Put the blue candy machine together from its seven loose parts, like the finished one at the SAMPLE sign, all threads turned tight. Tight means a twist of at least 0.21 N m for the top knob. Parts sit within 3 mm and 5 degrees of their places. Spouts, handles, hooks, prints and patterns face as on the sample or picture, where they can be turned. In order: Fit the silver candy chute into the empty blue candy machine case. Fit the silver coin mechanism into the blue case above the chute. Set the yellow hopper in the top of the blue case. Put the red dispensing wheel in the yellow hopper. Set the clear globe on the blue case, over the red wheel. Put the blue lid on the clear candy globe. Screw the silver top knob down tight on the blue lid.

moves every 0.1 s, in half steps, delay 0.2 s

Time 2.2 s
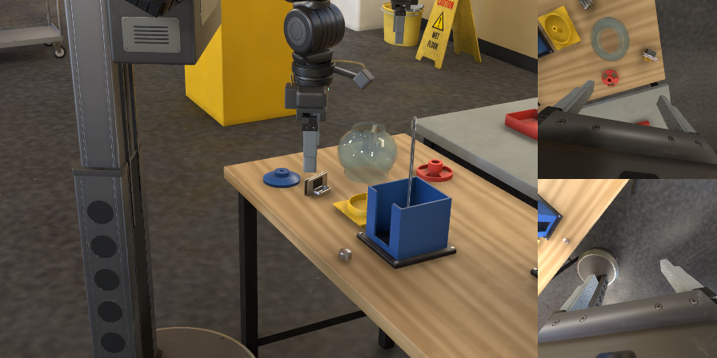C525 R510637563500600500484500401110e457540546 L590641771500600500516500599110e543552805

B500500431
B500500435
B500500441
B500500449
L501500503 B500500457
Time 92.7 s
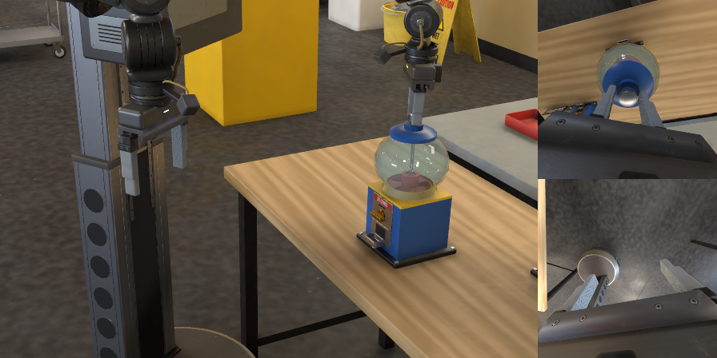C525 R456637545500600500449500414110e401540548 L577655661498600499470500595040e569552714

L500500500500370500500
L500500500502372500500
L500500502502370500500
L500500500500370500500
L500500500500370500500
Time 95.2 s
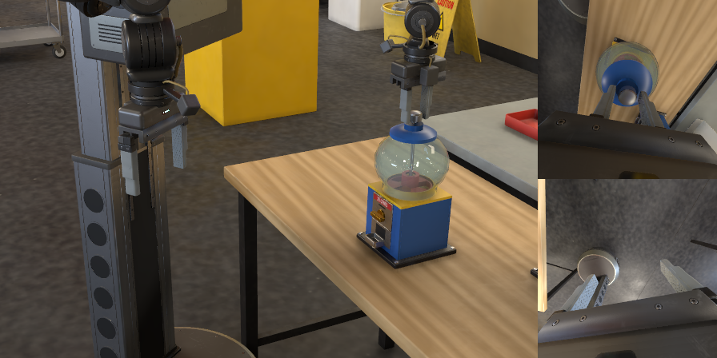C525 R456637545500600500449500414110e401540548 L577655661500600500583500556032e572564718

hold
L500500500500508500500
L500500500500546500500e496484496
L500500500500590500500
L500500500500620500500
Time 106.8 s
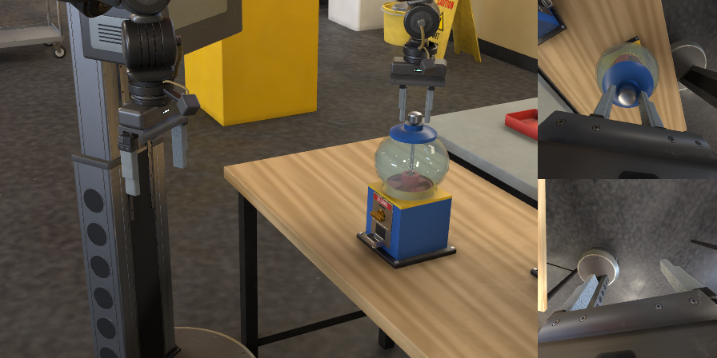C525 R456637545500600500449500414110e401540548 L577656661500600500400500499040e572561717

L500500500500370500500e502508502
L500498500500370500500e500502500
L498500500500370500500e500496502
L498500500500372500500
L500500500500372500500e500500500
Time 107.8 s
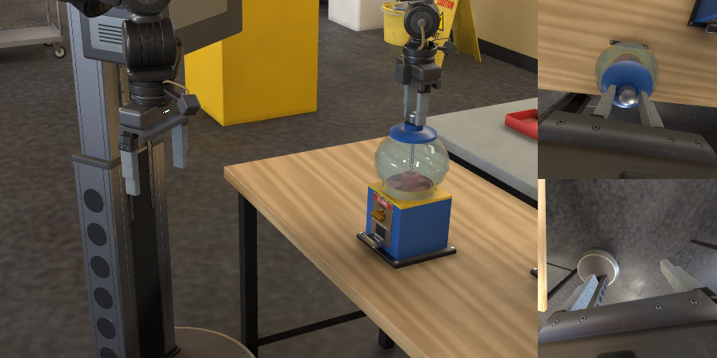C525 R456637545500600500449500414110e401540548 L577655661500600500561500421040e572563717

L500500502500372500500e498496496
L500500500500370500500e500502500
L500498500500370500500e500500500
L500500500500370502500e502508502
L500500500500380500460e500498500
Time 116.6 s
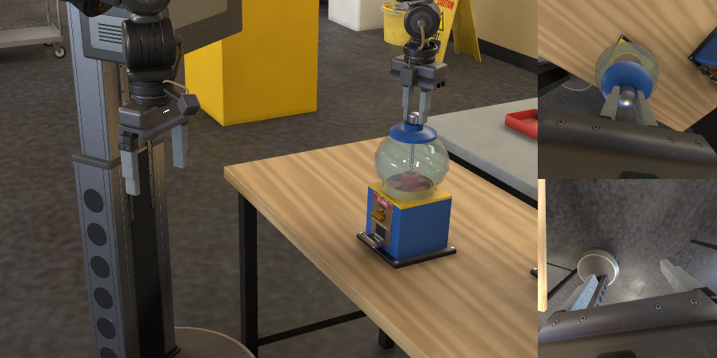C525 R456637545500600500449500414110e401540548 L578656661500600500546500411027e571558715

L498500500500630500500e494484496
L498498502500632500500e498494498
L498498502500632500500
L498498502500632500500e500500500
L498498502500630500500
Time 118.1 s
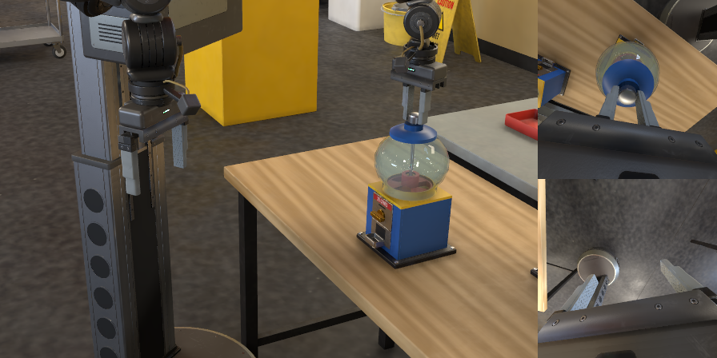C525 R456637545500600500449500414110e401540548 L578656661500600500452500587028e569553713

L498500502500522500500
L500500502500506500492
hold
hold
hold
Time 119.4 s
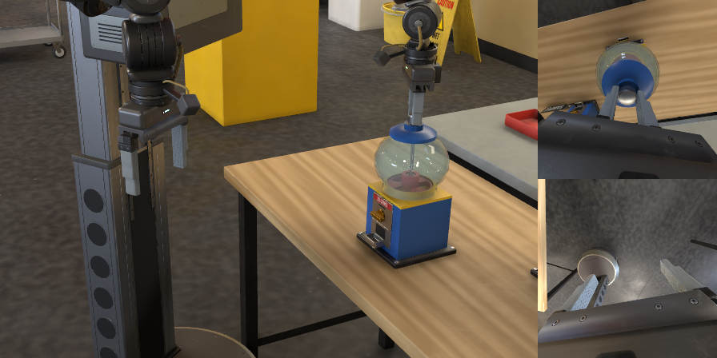C525 R456637545500600500449500414110e401540548 L577656661500600500509500600029e567550711

hold
L500498500500500500511
hold
hold
hold
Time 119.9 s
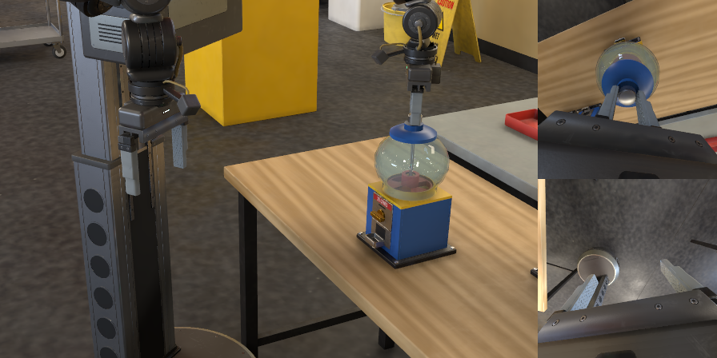C525 R456637545500600500449500414110e401540548 L577656661500600500512500599040e567550711

L500500502500494500500
L500500502500462500500
L500502502500424500500
L500502500500400500500
L500500500500394500500
L500500500500394500500
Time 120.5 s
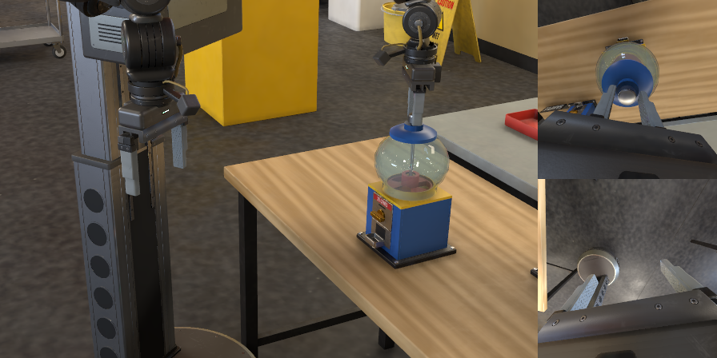C525 R456637545500600500449500414110e401540548 L577656661500600500472500596040e568552713

L500500500500400500460
L500500500500432500500
L500498500498470500500
hold
L500500500500504500500
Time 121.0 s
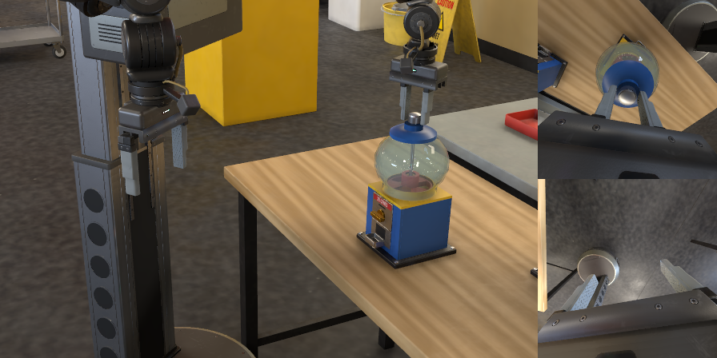C525 R456637545500600500449500414110e401540548 L577656661500600500421500561029e570557715

L500500500500534500500
L500500500500568500500
L500500500500592500500
L500500502500592500500
L500500502500562500500
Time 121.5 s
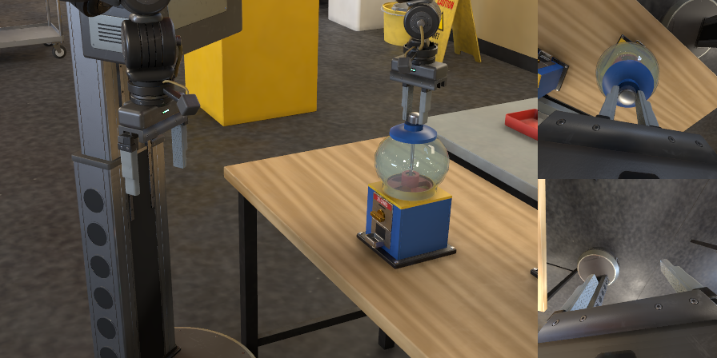C525 R456637545500600500449500414110e401540548 L577656661500600500439500579029e569555714

hold
hold
L498500500500504500500
hold
L498500500500504500518
hold
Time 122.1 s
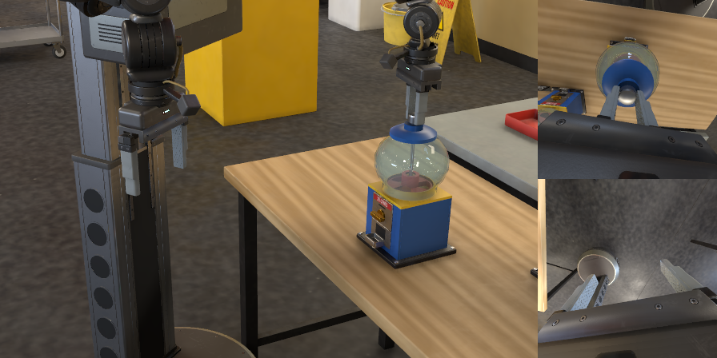C525 R456637545500600500449500414110e401540548 L577656661500600500469500595028e569553713

hold
hold
hold
L502498502
L502494502
L500488502
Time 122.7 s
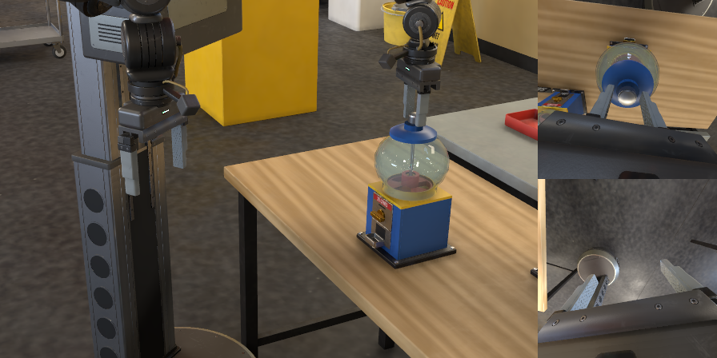C525 R456637545500600500449500414110e401540548 L577656661500600500471500596046e569553713

L500472500
L500454500
L500434500
L500422502
L500418500
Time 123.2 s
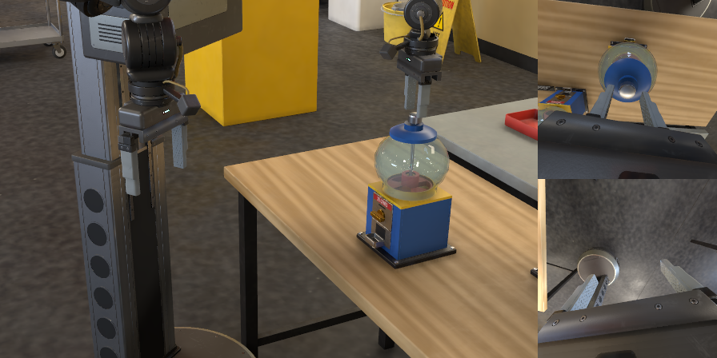C525 R456637545500600500449500414110e401540548 L577646661500600500471500596046e568548715

L500424500
L500440500
L500458500
L500478500
L500490500
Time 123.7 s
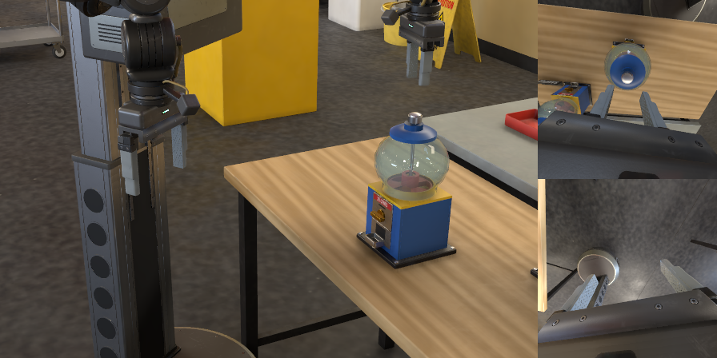C525 R456637545500600500449500414110e401540548 L577632661500600500471500596046e565538717

hold
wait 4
L500502500
hold
L500502502
hold
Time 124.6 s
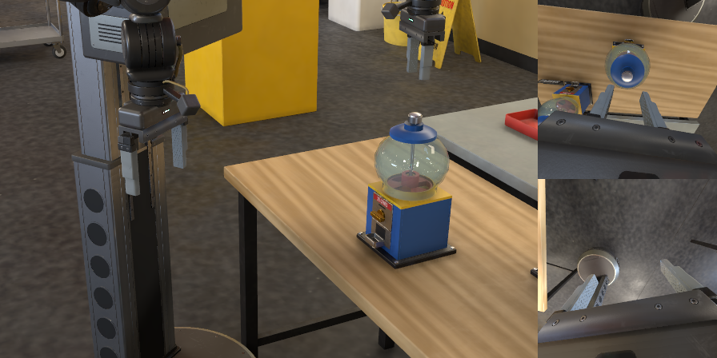C525 R456637545500600500449500414110e401540548 L577631661500600500471500596046e564537717

hold
L500500500
hold
hold
hold
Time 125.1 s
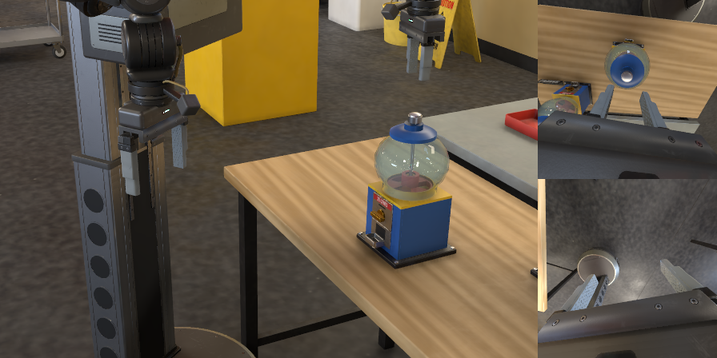C525 R456637545500600500449500414110e401540548 L577631661500600500471500596046e564537718

hold
hold
hold
hold
hold
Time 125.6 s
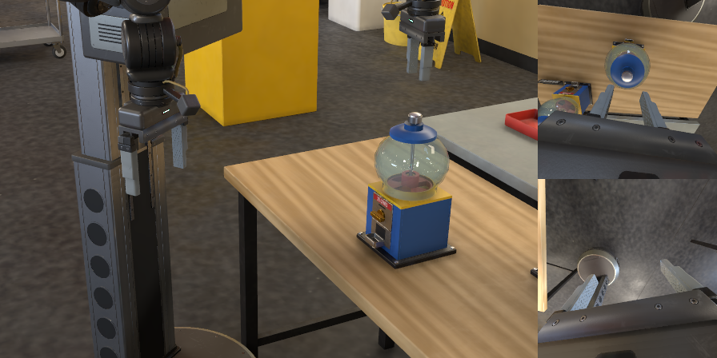C525 R456637545500600500449500414110e401540548 L577631661500600500471500596046e564537718

done
